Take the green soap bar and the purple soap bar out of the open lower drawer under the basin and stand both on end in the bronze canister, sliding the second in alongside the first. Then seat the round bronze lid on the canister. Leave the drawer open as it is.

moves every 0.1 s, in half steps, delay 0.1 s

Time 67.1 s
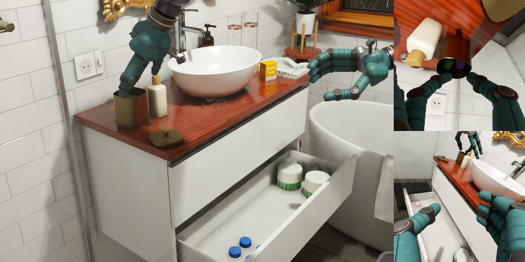C526 R610632607406532493480462590101t500434732i537563735m500563735r463563735e743512649 L442619576452586514477503403037t500534732i537338709m500468735r463338708e571500506

hold
L503492498t500498499m500503499
L503486498t500494498i500504504m500508498r500504504
L505476496t500499499i500499500m500500501r500499500
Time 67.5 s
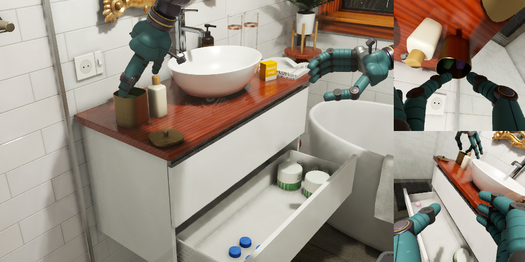C526 R610632607406532493480462590101t500434732i537563735m500563735r463563735e743512649 L442619576452586514477503403037t500534732i537337707m500469734r463336707e571500506

L506464495t500496499i500502502m500504499r500503503
L512456489t500502501i500498498m500498501r500498498
L523454480t500501501e516468495
L537464467499498498500
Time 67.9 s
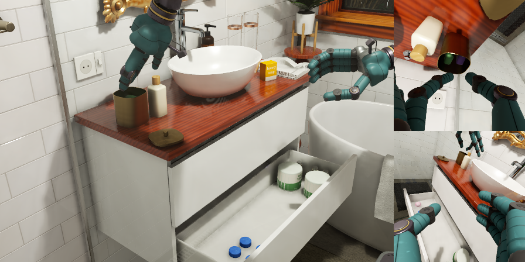C526 R610632607406532492480462590101t500434732i537563735m500563735r463563735e743512649 L443613575451586514477503403030t500531731i537338709m500473734r463338709e572495505

L552474456497498500500r500499499
L562488443497498500500
L573500434497496500500
L575510430497496500500
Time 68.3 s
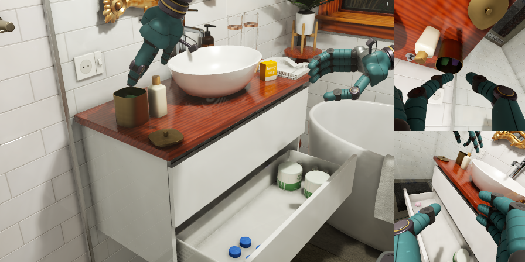C526 R610632607406532492480462590101t500434732i537563735m500563735r463563735e743512649 L453608566450586513477502403033t500532732i537336706m500471734r463336706e580481500

L572520436496496498500
L561534444
L551550454495498496500
L538562461496498498500
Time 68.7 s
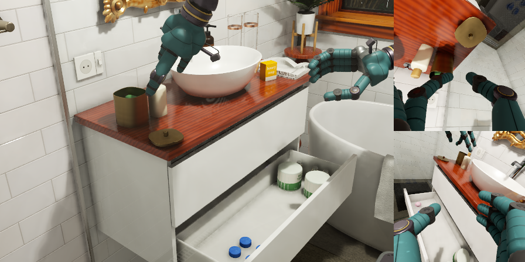C526 R610632607406532492480462590101t500434732i537563735m500563735r463563735e743512649 L467612553449585512479502402033t500532732i537336706m500471734r463336706e589470497

L531570469
L525568473
L523558477
L518542484
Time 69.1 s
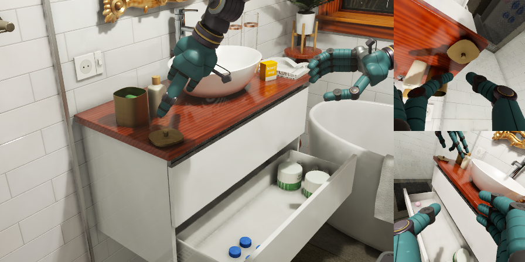C526 R610632607406532492480462590101t500434732i537563735m500563735r463563735e743512649 L474627545449586511480501402033t500532732i537336706m500471734r463336706e590472503

L513528488
L508514494
L504504495
hold
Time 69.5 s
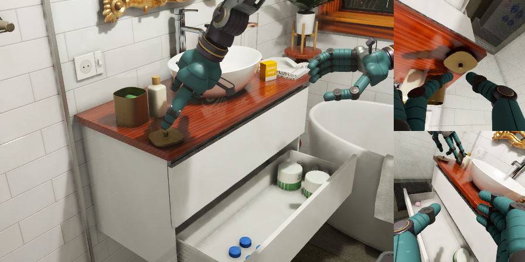C526 R610632607406532493480462590101t500434732i537563735m500563735r463563735e743512649 L476634543450586510480500402033t500532732i537336706m500471734r463336706e589475507

hold
hold
L499502498
L496508498
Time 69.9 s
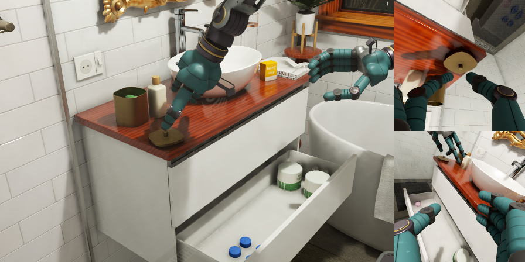C526 R610632607406532493480462590101t500434732i537563735m500563735r463563735e743512649 L477634543450586510480500402033t500532732i537336706m500471734r463336706e589475507

L492516496
L489522496
L492524496
L497520500
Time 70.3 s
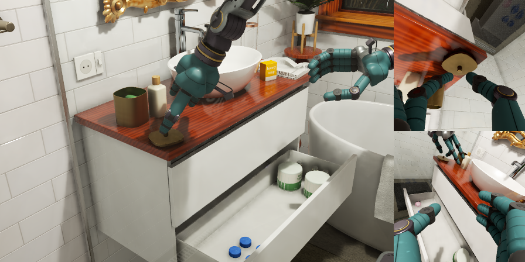C526 R610632607406532493480462590101t500434732i537563735m500563735r463563735e743512649 L475638543450586510480500402033t500532732i537336706m500471734r463336706e587478508

L502514499
L503508498
hold
L500498497
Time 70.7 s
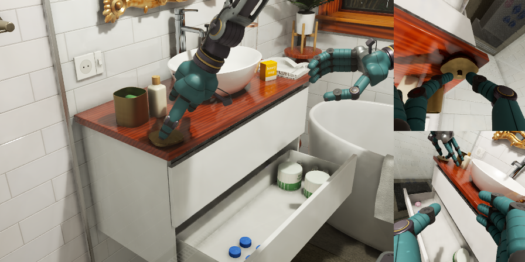C526 R610632607406532493480462590101t500434732i537563735m500563735r463563735e743512649 L474642543450586510480500402033t500532732i537336706m500471734r463336706e585481510

hold
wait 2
L502498499
L502500499
hold
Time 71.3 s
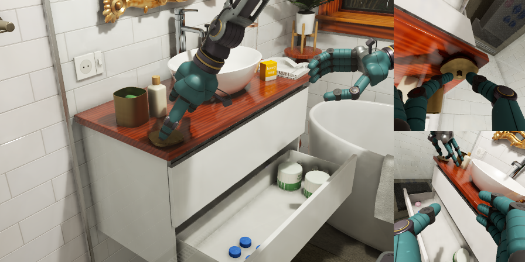C526 R610632607406532493480462590101t500434732i537563735m500563735r463563735e743512649 L474643543450586510480500402033t500532732i537336706m500471734r463336706e585481510

hold
hold
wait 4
Lt500499500m500501500
Lt500493500m500506500
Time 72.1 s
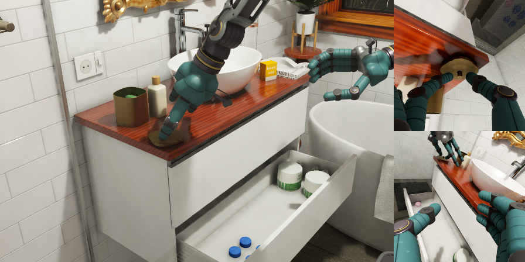C526 R610632607406532493480462590101t500434732i537563735m500563735r463563735e743512649 L474643543450586510480500402033t500532732i537336706m500471734r463336706e585481510

Lt500488500m500511500
L502496499t500488500m500511500
Lt500498499i500500501m500502499
Lt500495498i500505505m500508497r500505505
